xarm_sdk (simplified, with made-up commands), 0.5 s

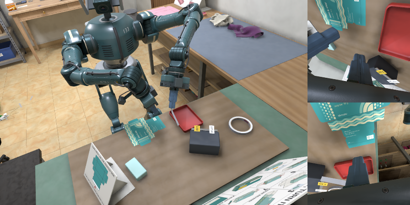R 590 -9 106, -1 34 -94, -100 -2 0, 0. L 620 59 124, 46 -42 -78, 26 90 -34, 0. Base. Camera 1166 -223 693, -70 26 -66, 42 90 -9
right.set_servo_cartesian([590.3, -8.6, 105.8, 179.8, 19.8, -89.0])
right.set_gripper_position(0)
left.set_servo_cartesian([619.8, 58.8, 123.7, -156.8, 31.6, 176.4])
left.set_gripper_position(0)
base.move(0.0, 0.0, 0.0)

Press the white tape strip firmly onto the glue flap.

right.set_servo_cartesian([591.2, -10.0, 91.3, 179.8, 19.7, -89.0])
right.set_gripper_position(3)
left.set_servo_cartesian([619.8, 48.1, 114.8, -137.6, 10.3, 202.4])
left.set_gripper_position(3)
base.move(0.1, 0.0, 0.0)
